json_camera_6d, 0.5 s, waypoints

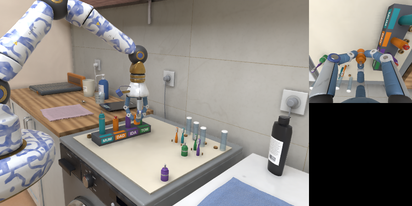R -71 60 953, -3 97 25, -25 -25 94, 18, tips 0 -16 146, 15 10 146, -14 9 145. Base. Camera 441, 3 -96 -26
{"arm": {"position": [-0.071, 0.060, 0.953], "rotation": [-0.967, 0.034, -0.252, -0.253, -0.248, 0.935], "gripper": 0.018, "thumb": [0.000, -0.016, 0.146], "index": [0.015, 0.010, 0.146], "middle": [-0.014, 0.009, 0.145]}, "base": [0.000, 0.000, 0.000]}

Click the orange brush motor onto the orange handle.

{"arm": {"position": [-0.156, 0.019, 1.012], "rotation": [-0.967, 0.026, -0.255, -0.254, -0.240, 0.937], "gripper": 0.003, "thumb": [0.000, 0.006, 0.134], "index": [-0.013, -0.009, 0.125], "middle": [0.012, -0.006, 0.127]}, "base": [0.000, 0.000, 0.000]}
